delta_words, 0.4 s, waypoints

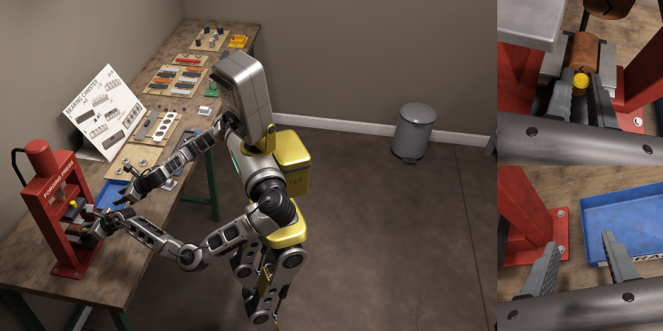R -531 1173 1126, -81 58 12, 14 -1 99, 47. L -615 1174 968, -83 53 19, 23 0 97, 17. Base. Camera 1288, -2 67 74, 100 3 0

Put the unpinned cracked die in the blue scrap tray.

L right 21 up 31 near 6 close 17 B500500500
